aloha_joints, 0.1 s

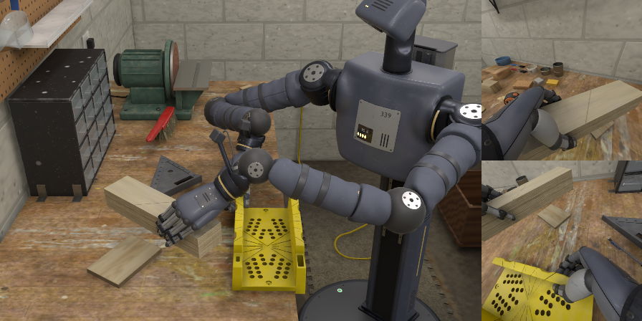R joints 51 56 -51 136 44 -86 132, 499 -175 75, 28 66 -69, 67 -65 -35, 18, tips 15 29 124, 21 60 125, 4 66 125, -12 68 121, -28 68 109. L joints 78 5 -61 66 48 -57 66, 719 -144 157, 8 -56 -82, -99 1 -10, 65, tips 15 -2 125, 20 -83 125, 4 -81 125, -12 -79 122, -27 -99 105. Torso joints 656. Camera 1267 602 842, -61 -61 -50, -71 71 0
[1.363, 0.088, -1.071, 1.160, 0.842, -1.003, 1.158, 0.68, 0.015, -0.002, 0.125, 0.020, -0.083, 0.125, 0.004, -0.081, 0.125, -0.012, -0.079, 0.122, -0.027, -0.099, 0.105, 0.892, 0.971, -0.895, 2.376, 0.766, -1.509, 2.302, 0.19, 0.015, 0.029, 0.124, 0.021, 0.060, 0.125, 0.004, 0.066, 0.125, -0.012, 0.068, 0.121, -0.028, 0.068, 0.109, 0.656]

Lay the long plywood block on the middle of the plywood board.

[1.476, -0.043, -1.264, 0.985, 0.785, -0.961, 1.442, 0.52, 0.013, -0.037, 0.121, 0.020, -0.066, 0.123, 0.005, -0.073, 0.123, -0.012, -0.075, 0.121, -0.028, -0.100, 0.104, 0.892, 0.970, -0.894, 2.377, 0.771, -1.512, 2.305, 0.04, 0.017, 0.051, 0.117, 0.020, 0.052, 0.122, 0.004, 0.060, 0.123, -0.012, 0.066, 0.120, -0.028, 0.066, 0.109, 0.655]
